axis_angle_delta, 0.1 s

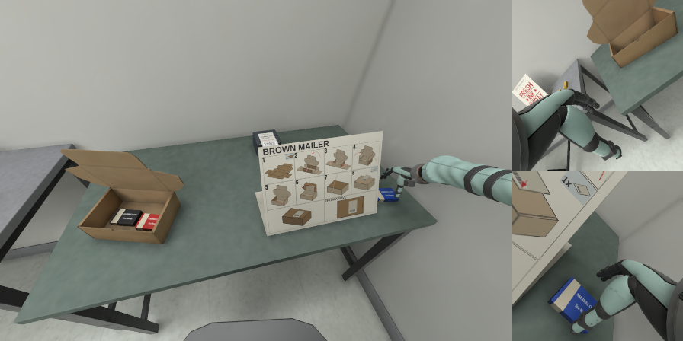R 563 -536 63, 0 0 -100, 100 0 0, 81, tips 13 -8 104, 18 86 105, 3 87 105. L 124 569 161, 0 0 -100, -94 -35 0, 70, tips 12 2 105, 18 -80 105, 4 -81 105. Base. Head -2 39. Camera 130 -4 596, 71 -3 -71, -4 -100 0

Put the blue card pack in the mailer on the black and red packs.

right position: 0.0 0.1 -0.1; rotation: -0.67 -0.69 -0.27 0.3; gripper: 8.0; thumb: 0.0 0.0 0.0; index: 0.0 0.2 -0.1
left position: 0.0 0.0 0.0; rotation: -0.90 -0.40 0.15 0.1; gripper: 7.1; thumb: 0.0 0.0 0.0; index: 0.0 0.0 0.0; middle: 0.0 0.0 0.0
base: 0.0 0.0 0.0
